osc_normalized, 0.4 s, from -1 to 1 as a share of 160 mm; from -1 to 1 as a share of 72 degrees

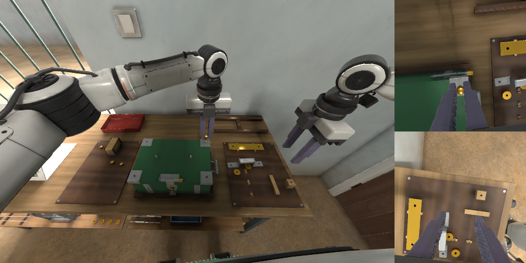R 375 -350 952, 0 0 -100, -99 13 0, 52. L 483 -75 951, 1 0 -100, -7 -100 0, 13. Base. Head -6 46. Camera 150 -8 1317, 69 -7 -72, -10 -99 0

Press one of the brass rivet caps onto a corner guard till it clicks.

[0.000, 0.000, 0.000, 0.000, 0.000, 0.000, 0.19, -0.008, 0.005, -0.032, 0.000, 0.007, 0.000, 1.00, 0.000, 0.000, 0.000, 0.000, 0.000]
